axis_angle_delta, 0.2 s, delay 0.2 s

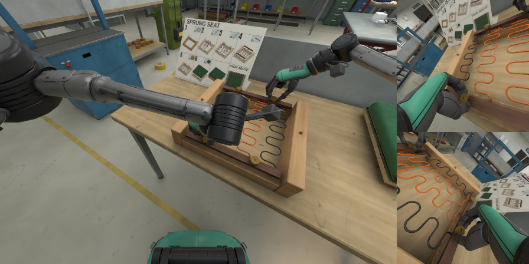R 642 -321 83, 1 3 -100, 42 91 4, 19, tips 15 30 125, 24 63 126, 6 64 125, -10 40 65, -21 39 59. L 427 -28 82, 3 1 -100, -97 -25 -3, 18, tips 15 -31 124, 24 -64 126, 6 -65 125, -10 -41 64, -21 -39 58. Base. Head 0 38. Camera 177 0 414, 64 0 -77, 0 -100 0

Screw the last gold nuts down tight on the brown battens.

right position: -0.1 0.0 -0.1; rotation: -0.01 0.01 -1.00 33.1; gripper: 0.2; thumb: 0.2 1.7 -0.6; index: -0.1 -0.9 -0.3; middle: 0.0 -0.7 -0.3; ring: 0.0 0.0 -0.4; little: 0.1 0.1 -0.4
left position: 0.0 0.1 -0.1; rotation: -0.01 0.00 -1.00 32.8; gripper: 0.2; thumb: 0.1 -1.4 -0.4; index: -0.1 0.9 -0.3; middle: 0.0 0.8 -0.2; ring: 0.0 0.0 -0.4; little: 0.1 0.0 -0.3
base: 0.0 0.0 0.0
